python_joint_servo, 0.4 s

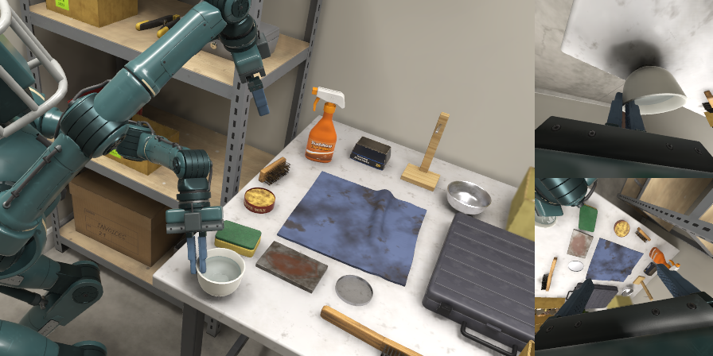R joints 144 6 -123 30 -40 98 -154, 547 -123 1177, 40 20 -89, 0 98 22, 110. L joints 84 -20 -62 62 79 -76 -32, 420 -286 862, -1 -62 -78, 95 -25 19, 7. Torso joints 159. Camera 238 -1002 1633, 31 75 -58, 95 -29 14
right.servo_j([2.516, 0.109, -2.148, 0.527, -0.694, 1.716, -2.679])
right.gripper.move(0.110)
left.servo_j([1.469, -0.343, -1.083, 1.080, 1.382, -1.326, -0.550])
left.gripper.move(0.007)
torso.move(0.159)

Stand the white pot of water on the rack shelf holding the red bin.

right.servo_j([2.517, 0.110, -2.148, 0.529, -0.694, 1.715, -2.678])
left.servo_j([1.532, -0.362, -1.038, 1.043, 1.404, -1.364, -0.552])
left.gripper.move(0.000)
